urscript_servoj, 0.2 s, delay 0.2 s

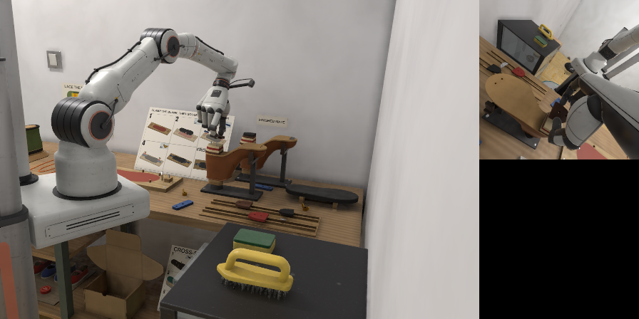R joints -18 51 55 -64 144 111, 626 139 222, -1 0 -100, -86 -51 1, 21, tips 24 38 155, 24 96 156, 9 64 88, -14 61 79, -31 59 72. Torso joints 579. Base. Camera -328 -963 577, 67 69 -29, 72 -69 5
servoj([-0.3222, 0.8987, 0.9513, -1.1234, 2.5057, 1.9322])
rq_move(216)
set_thumb([0.024, 0.038, 0.155])
set_index([0.024, 0.096, 0.156])
set_middle([0.009, 0.064, 0.088])
set_ring([-0.014, 0.061, 0.079])
set_little([-0.031, 0.059, 0.072])
set_torso([0.579])
set_base([0.000, 0.000, 0.0000])

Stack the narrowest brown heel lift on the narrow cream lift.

servoj([-0.3360, 0.9523, 0.8596, -1.1479, 2.5734, 1.9123])
rq_move(245)
set_thumb([0.024, 0.043, 0.153])
set_index([0.025, 0.092, 0.155])
set_middle([0.009, 0.064, 0.089])
set_ring([-0.015, 0.061, 0.079])
set_little([-0.030, 0.059, 0.072])
